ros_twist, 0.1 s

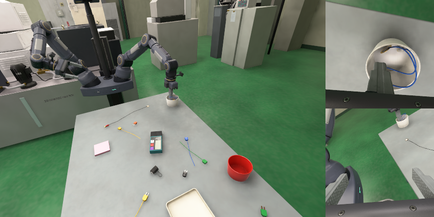R 386 -102 287, -7 89 -45, 94 -10 -33, 110. L 533 491 65, -5 -6 -100, 96 26 -6, 0. Base. Camera 1496 272 601, -83 13 -54, 21 98 -8

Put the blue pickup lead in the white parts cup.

right_twist: {linear: {x: 0.000, y: 0.000, z: 0.000}, angular: {x: 0.00, y: 0.00, z: 0.00}}
right_gripper: {position: 0.110}
left_twist: {linear: {x: 0.010, y: -0.016, z: -0.025}, angular: {x: -0.02, y: 0.09, z: 0.08}}
left_gripper: {position: 0.000}
cmd_vel: {linear: {x: 0.000, y: 0.000}, angular: {z: 0.00}}
